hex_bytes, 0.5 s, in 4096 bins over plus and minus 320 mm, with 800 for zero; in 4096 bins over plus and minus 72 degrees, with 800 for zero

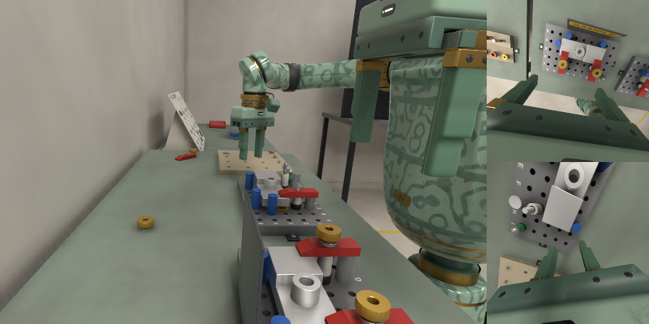R 30 180 768, 0 100 0, -75 0 -67, 42. L 137 45 269, 0 100 1, -10 -1 100, 110. Base. Camera 269, 1 25 97, 100 -6 0

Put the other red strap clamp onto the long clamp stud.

48D7C082D802803C609D6800800800800800800000800800800
